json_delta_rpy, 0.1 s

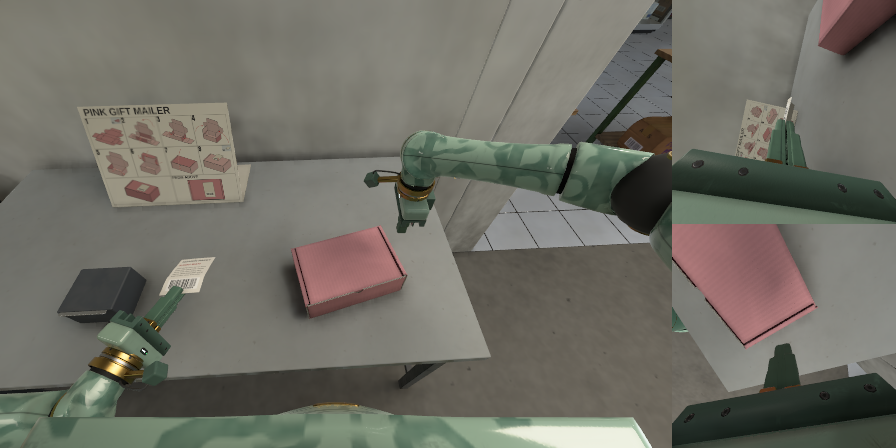R 501 -154 942, 0 0 -100, 100 -1 0, 0. L 334 314 945, 95 -27 -15, -16 -1 -99, 0. Base. Head 0 52. Camera 117 0 1447, 62 0 -79, 0 -100 0

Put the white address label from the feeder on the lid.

{"left": {"position": {"x": 6.2, "y": -26.3, "z": 0.2}}}
